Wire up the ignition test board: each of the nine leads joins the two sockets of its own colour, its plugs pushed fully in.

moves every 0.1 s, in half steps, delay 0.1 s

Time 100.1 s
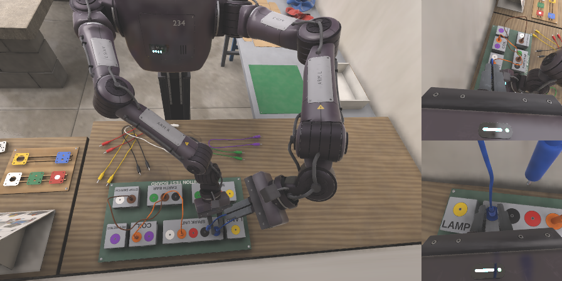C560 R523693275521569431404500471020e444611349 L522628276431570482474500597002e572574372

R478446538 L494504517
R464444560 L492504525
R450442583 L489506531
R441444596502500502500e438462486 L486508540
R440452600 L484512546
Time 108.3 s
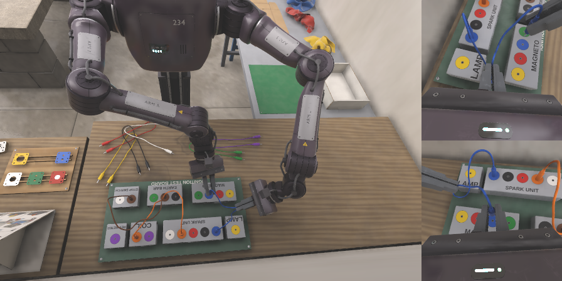C560 R517684304521571433404500471012e433602344 L541690295431570482474500597002e586601379

R496524519
R495524515
R497520506e510504503
R498518500
R500516500 L502492504
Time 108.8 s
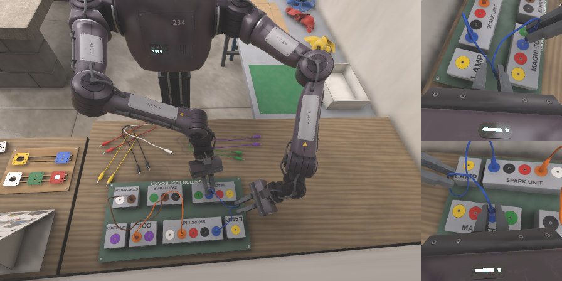C560 R517690307521571433404500471012e434604345 L541690295431570482474500597018e586602379

R498520502 L519468508
R498520502 L531448513
R496512502 L523460510
hold
hold
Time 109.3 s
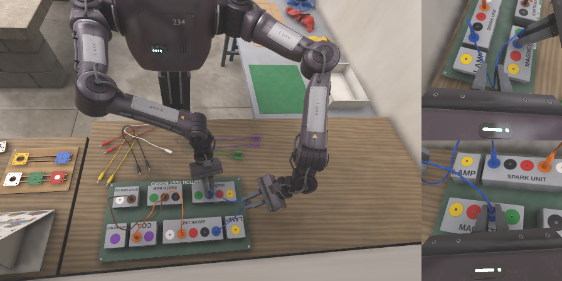C560 R517693306521570432404500471012e435606345 L546682296431570482474500597018e589597383

hold
L498498502
hold
hold
L500496502
hold
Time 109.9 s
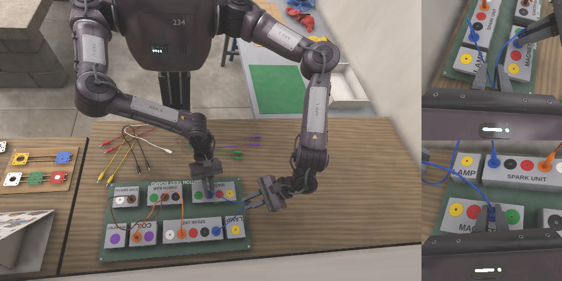C560 R517693306521570432404500471012e435606345 L546682296431570482474500597018e588597382

hold
hold
R498512502 L503472506
R498520502 L507440513498502496500
R498528502 L511416533493510487500
R498536502 L512412555489520473500
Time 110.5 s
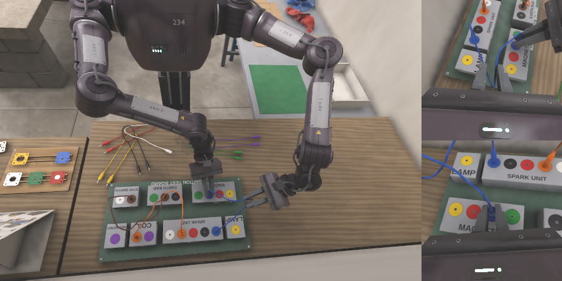C560 R517694306521570432404500471012e436607345 L547676297432571482475501597018e590594385

R496530502 L508428582488530461500e521440552
R496528502 L504454602487538455500e524462560
R496516502 L501484610487544451500e519476554
R496504502 L497504613491548451500e516492543
R498502504 L491518615495550450500
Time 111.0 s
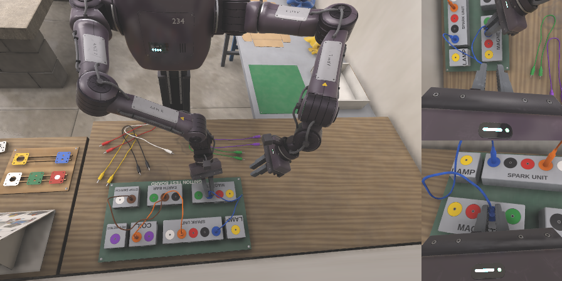C560 R517695306521569431404500471012e436608345 L549660321456589488507517598018e597580401

R498500504 L488526618499552452500
L486534618504548455500
L487540612504542463500
L489538592504528476500
L491530569503514488500
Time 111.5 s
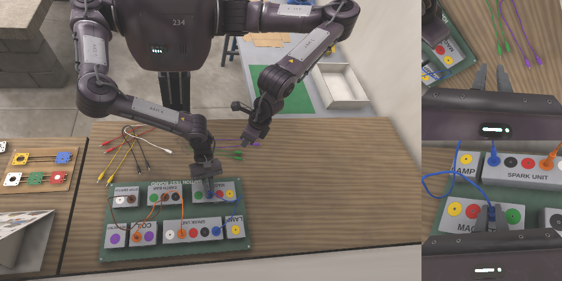C560 R517695306521570432404500471012e436607345 L547668351494600498554505584018e599579405

L494516539503506494500
L497504512502502498500
hold
hold
hold
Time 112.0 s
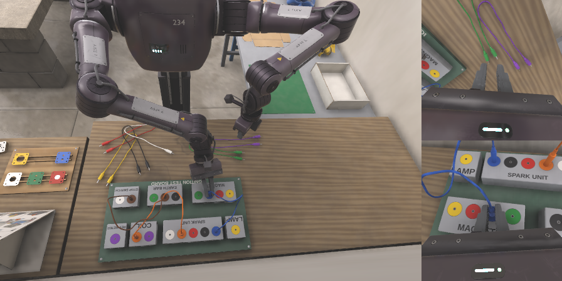C560 R517695306521570432404500471012e436607345 L546672360500600500560500580018e599581405

hold
L496500502
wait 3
R496500504502500500510
R496500504502500500509
hold
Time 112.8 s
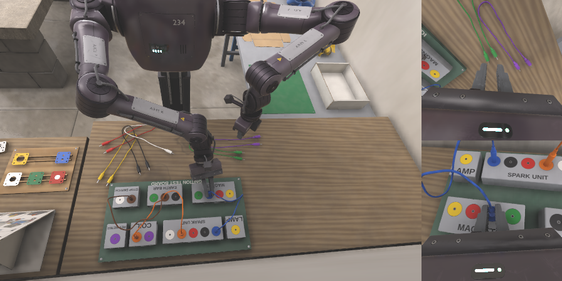C560 R517695306521571432404500471012e436607345 L545673360500600500560500580018e599581405

hold
hold
R498498500
R497488506
R494470517
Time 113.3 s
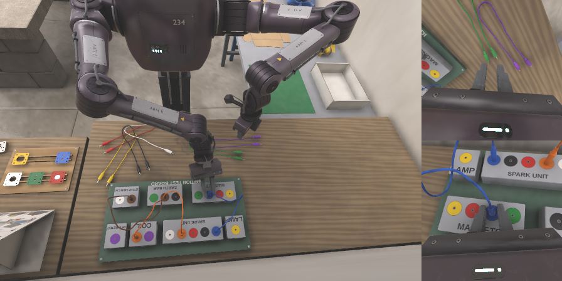C560 R517695307521571433404500471021e436607345 L545673360500600500560500580018e599581405

R482456518
R465454514
R439454508500502500500
R410454507500504500500
R392454507500506500500 L487490495
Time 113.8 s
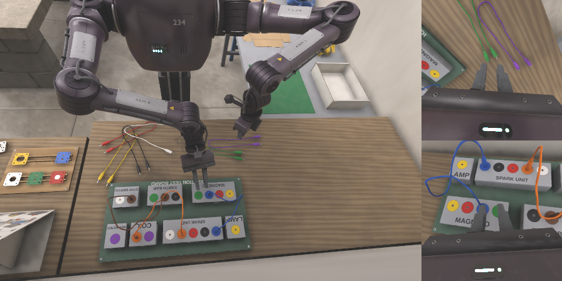C560 R507684310520571433404500471021e427602343 L546673360500600500560500580018e599581405

R386458507500506500500e406462503 L473474489500500498500e483474472
R384462508500506500500e403462512 L449464477498498496500e462456445
R382464510500508500500e399466520 L424464465495496492500
R382466510500508500500 L407470457493496491500
R382466508500508502500 L401476456493496489500
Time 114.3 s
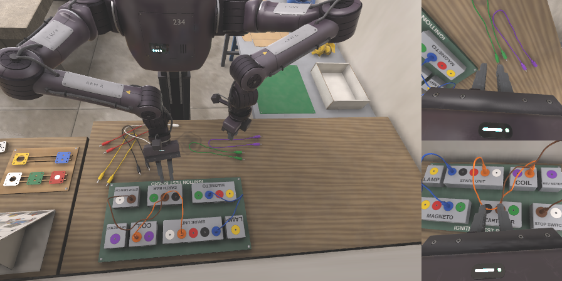C560 R476673312516571431403501477021e399592345 L533665353504600497558500581018e591572394

R382468508500508502500 L401478456493496487500e387454413
R384468510500508500500 L403480457491496487500e374450428
R385468512500508500500 L403482457491496487500e369460441
R384468510498508500500 L401482456491494487500e361464456
R384470510500508500500 L403484455491494487500e362476468
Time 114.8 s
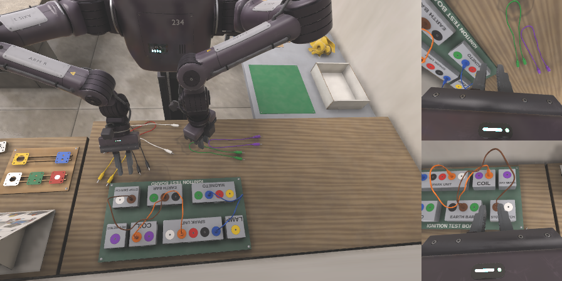C560 R444664313511571430401500484021e368587362 L506660340517598491555498584018e560560372

R384470510500508500500 L403486455489496487500e361484482
R386470507500506500500 L405488455491498489500e363490496
R386470509500506500500 L407488455491498491500e369504501
R399474510 L418490460493498495500
R420480508 L435494470496498496500
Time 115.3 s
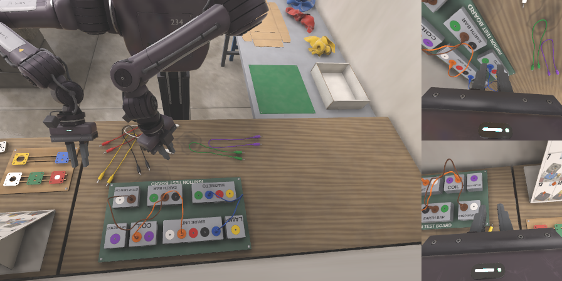C560 R412656315508571430400501490021e344597401 L478657327528595484551500586018e522555367

R450486503498502502500 L460496480e450524499
R482492502 Le481516496
hold
R504498502
L500498504
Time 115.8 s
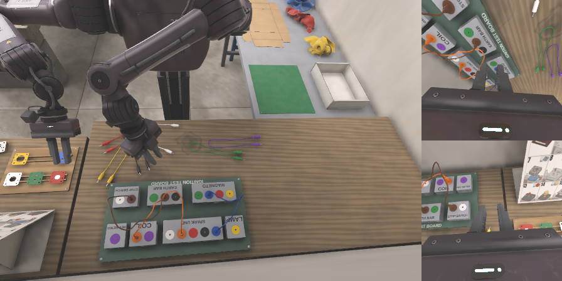C560 R403654316506570429400500491021e343602416 L471656323529594483550500586018e511559367

R507492505 L507506513500498502500
R523480506 L525520528500494504500
R551474505 L549536543501488510500
R577480506 L566552556504482518500
R593488507 L575562563506476523500
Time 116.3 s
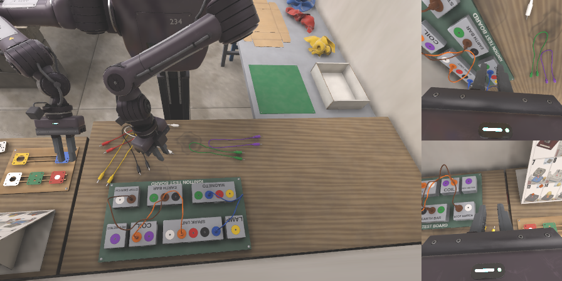C560 R409650317507570429400500491021e343600410 L478662330525596485544502590018e519560365

R595494509e540440377 L573568565507472525500
R592500511e558434376 L567570566506470523500
R590502511e576440376 L561574564508470521500
R592504513e595442380 L556580559510474519500
R594504511e618432392 L556586555510480515500
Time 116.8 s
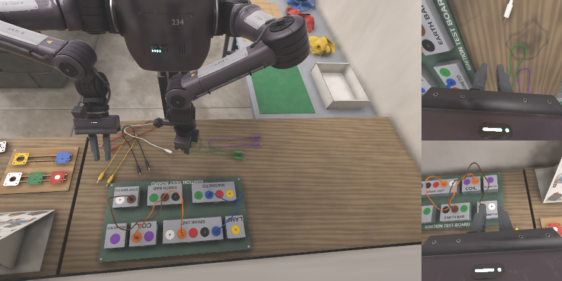C560 R435650319507570429400500491021e356583377 L496682347506600496518503598018e550570362

R594504511e634418414 L549586545505486510500e563570506
R594506511e643418438 L538584536e547580503
R592508511e643432458 L527574527500498502500e532580503
R592508511e638450472 L516560515e518562502
R582508512e619462488 L505542508e506542499
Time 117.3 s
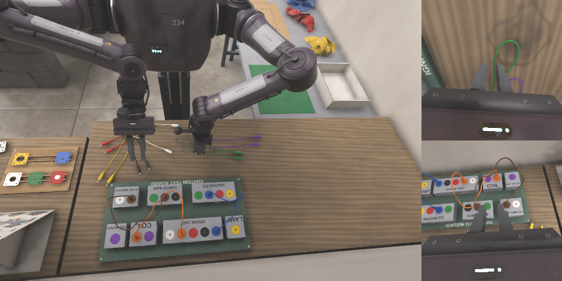C560 R460652321506570429400500491021e393563356 L507705357500600500509500600018e565590364

R563508510e590478497 L500526504e502530500
R539504508e550494497 L498512502e502520500
R515502507e516502496 Le500508500
hold
hold
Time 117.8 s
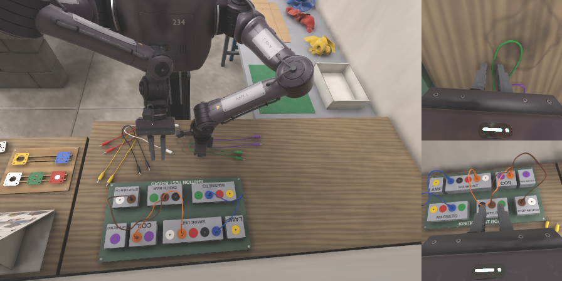C560 R472654322506570429400500491021e415558354 L507710357500600500509500600018e567597364

R498498502
R500498502 L498502502500500500482
hold
hold
hold
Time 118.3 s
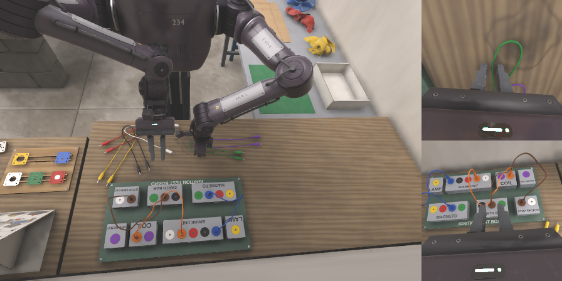C560 R472654322506570429400500491021e415558354 L507710357500600500509500600016e567597364

L498502502
hold
L504488502
L516466500
L530434499500496502500
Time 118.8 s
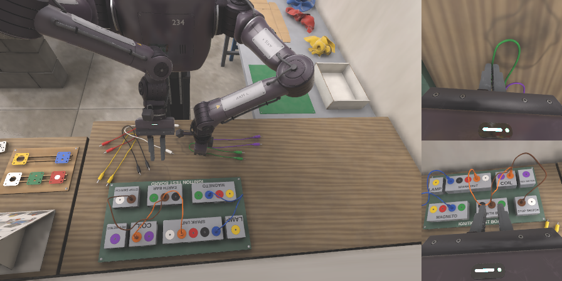C560 R472654322506570429400500491021e415558354 L508708357500600500509500600002e567596364

L544406500500488504500
L552390501501476506500
L554386501503466508500
L552388501505454510500
L552388499507444511500
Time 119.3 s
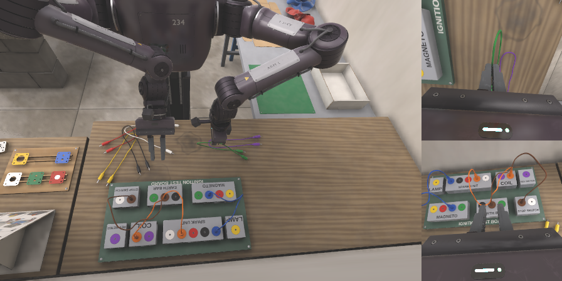C560 R473654322506570429400500491021e415558354 L521681356494600500488499599002e585583381

L552388499509440513500e554482597
L552386499512438515500e539486591
L552386499514436515500e526482582
L552386499515436513500e515476569
L544388500515438513500e506472556
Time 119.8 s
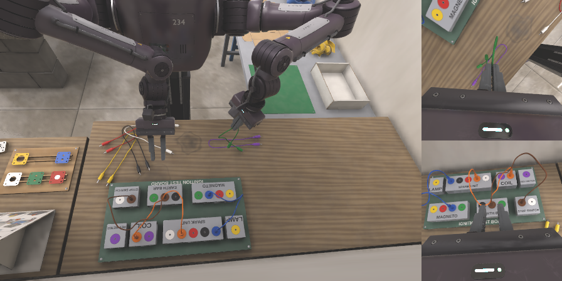C560 R473654322506570429400500491021e415558354 L536650356479598502437485576002e599578408

L532392499517442512500e498464540
L518392496519444512500e487446527
L499390492521442512500e476432518
L483386488523440512500e468430505
L470386483523440514500e463434494
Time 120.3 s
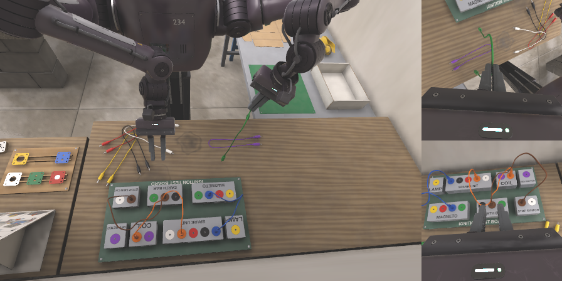C560 R473654322506570429400500491021e414558354 L542620354466594503410467527002e598567420

L461396476525442514500e462440484
L453418469527444513500e467458469
L444446461529444513500e474478458
L437476454531444513500
L428494447531446513500
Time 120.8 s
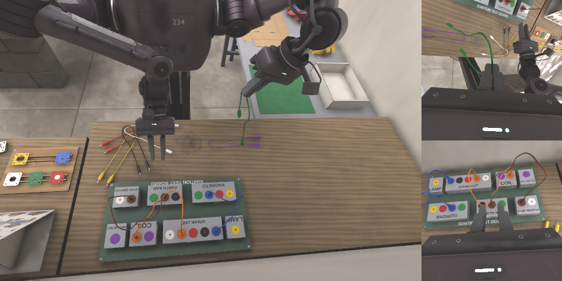C560 R472654322506570429400500491021e415558354 L530598345453588505416457467002e589554414

L420500442531446513500
L413500436533446513500
L411498436537446512500
L411498438537448512500
L420500444538448514500
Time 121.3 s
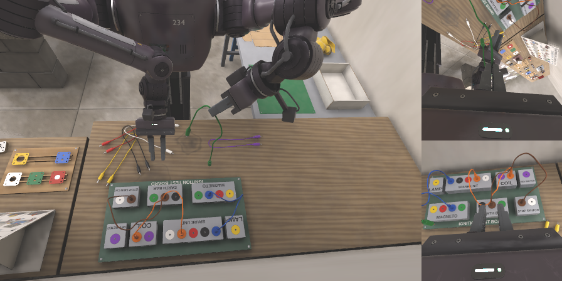C560 R473654322506570429400500491021e415558354 L508598328440580506450469419002e583557396

L431500449537452512500
L439500456535460511500e469518449
R504500504 L448500463529468507500
R520508504 L457498472521476506500
R541514506e557498502 L464500477513486505500
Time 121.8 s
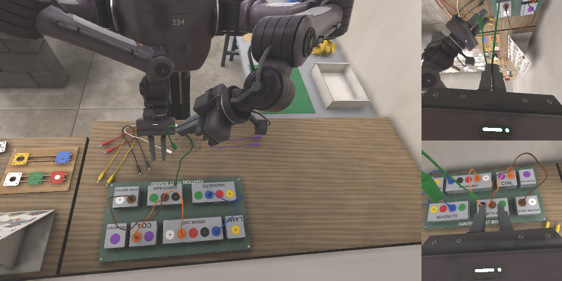C560 R473654322506570429400500491021e415558354 L491598315431572507487496401002e576563381

R561520508e579496508 L474500482504494502500
R567520509e575510503 L485498491
R555518509e556520498 L494498499
R537512506
R515506505 L496500502500500500500
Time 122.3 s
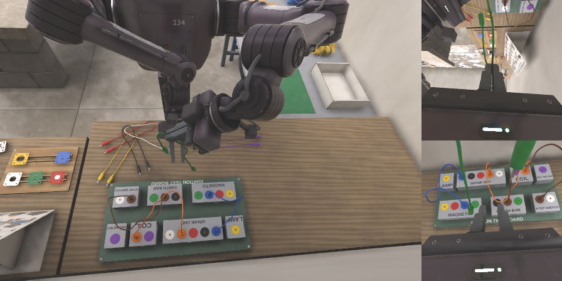C560 R489660323506570429400500491021e434559355 L486598311430571506491500400002e571564376

hold
hold
L496498504
hold
hold
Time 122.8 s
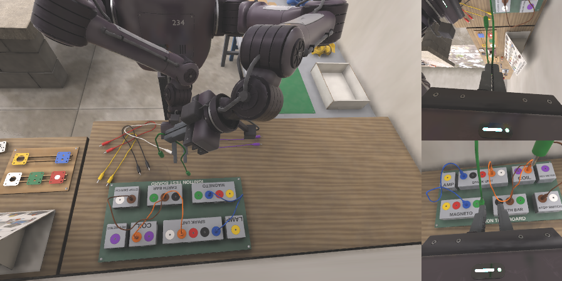C560 R490660323506570429400500491021e436560355 L486598311430571506491500400002e571564376

R500498504 L498498504
L498498504
R498498502
hold
hold
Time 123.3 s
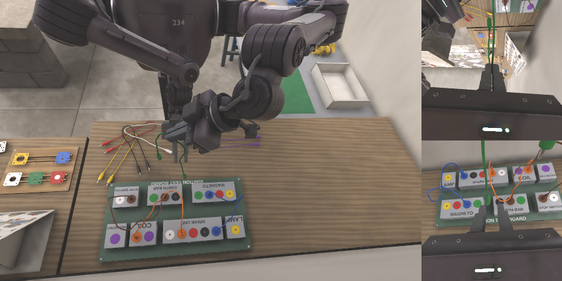C560 R490660324506570429400500491021e436560355 L486598311430571506491500400002e571564376

hold
hold
hold
hold
hold
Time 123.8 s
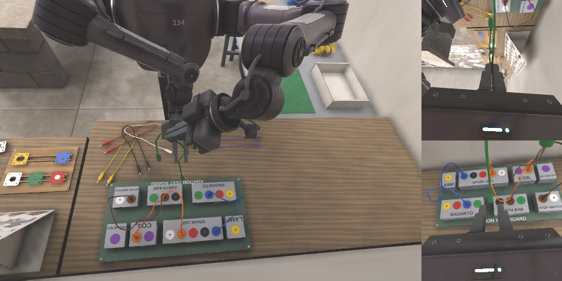C560 R490660324506570429400500491021e436560355 L486598311430571506491500400002e571564376

hold
hold
hold
hold
hold
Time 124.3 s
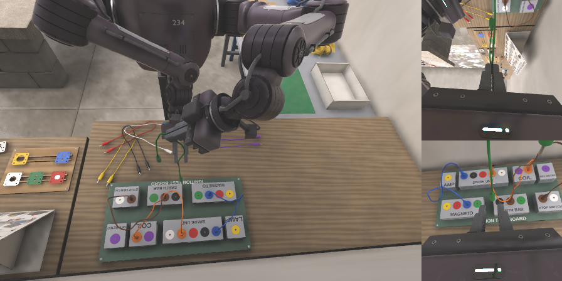C560 R490660324506570429400500491021e436560355 L486598311430571506491500400002e571564376

hold
hold
hold
hold
hold
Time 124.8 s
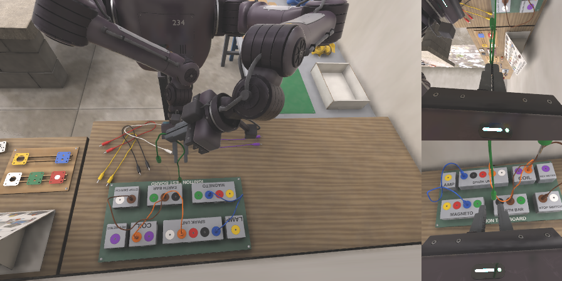C560 R490660324506570429400500491021e436560355 L486598311430571506491500400002e571564376

hold
hold
hold
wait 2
R498502500500500500515
R495516488
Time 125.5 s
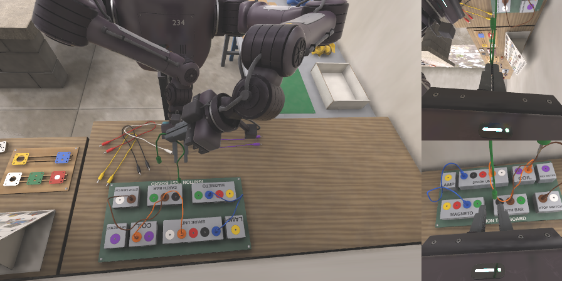C560 R490660324506570429400500491021e436560355 L486598311430571506491500400002e571564376

R493532473
R494534458
R495528452498500498500
R498514460
R499504472
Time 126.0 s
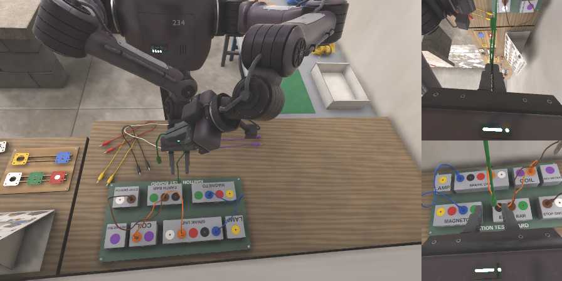C560 R490667315506570429400500491036e435566352 L486598311430571506491500400002e571564376

R499500488
hold
hold
hold
R496502498500500500465
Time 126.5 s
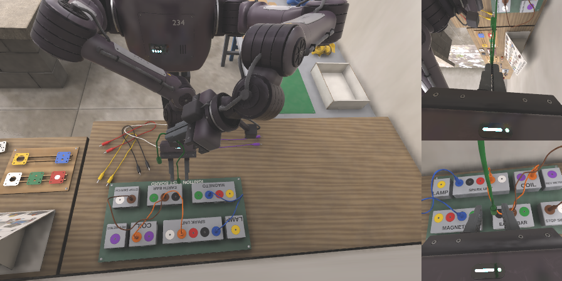C560 R490668311507570429400500491036e434567351 L486598311430571506491500400002e572564376

R495506494
hold
hold
R496500502
hold
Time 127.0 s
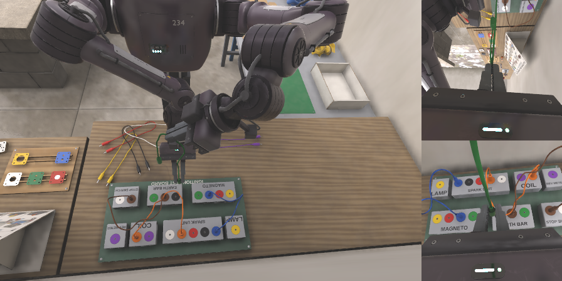C560 R489669310506570429400500491012e434567351 L486598311430571506491500400002e571564376

hold
R498498502
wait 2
R521502494498500500500e522508502 L520506496
R547508485 L545516487
R562522482496500500500e541550492 L564532480
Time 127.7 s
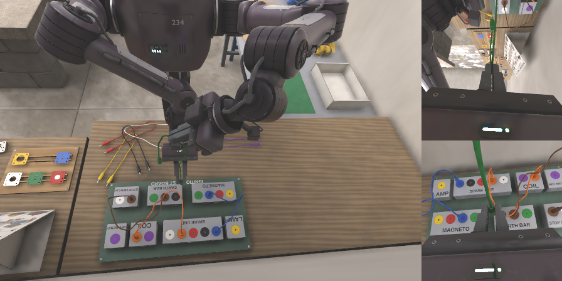C560 R493670308506569428400500491012e436568351 L489599310430571506491500400002e572564377

R566536481496500498500e532578483 L566546479
R551548485496500498500e520588482 L551554483
R529550491e509582485 L529554491
R512538499496498498500e501560490 L510540497
R500524502e501536494 L498524502
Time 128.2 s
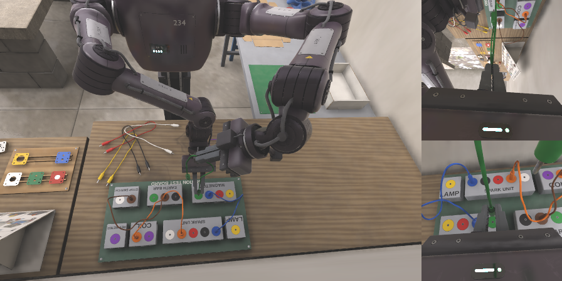C560 R507682304506567426400500491012e443586348 L504613305429570506491500400002e576568378

Re498516498 L497510506
hold
hold
R498500502
R498500502
